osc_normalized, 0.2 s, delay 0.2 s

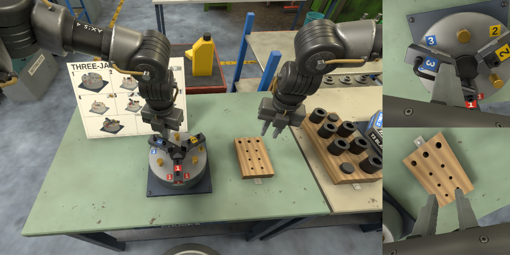R 480 -252 171, 0 0 -100, -29 -96 0, 26. L 483 78 153, 0 1 -100, -32 -95 0, 0. Base. Camera 125 -3 647, 62 0 -78, -1 -100 0

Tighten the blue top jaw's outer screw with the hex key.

[0.000, 0.000, 0.000, 0.000, 0.000, 0.000, 0.53, 0.147, 0.218, 0.000, -0.001, -0.001, 0.040, 1.00, 0.000, 0.000, 0.000]
